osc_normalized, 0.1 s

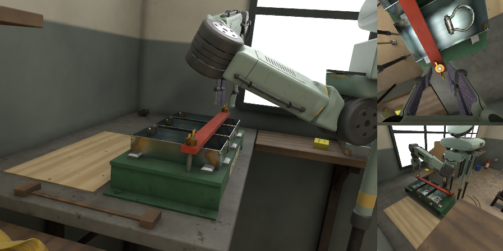R 545 -200 160, 0 0 -100, 91 -41 0, 36. Base. Camera 405 762 289, 25 -94 -23, -96 -28 9

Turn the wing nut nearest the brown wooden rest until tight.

[0.034, -0.023, 0.116, -0.024, -0.041, 0.000, 0.40, 0.000, 0.000, 0.000]
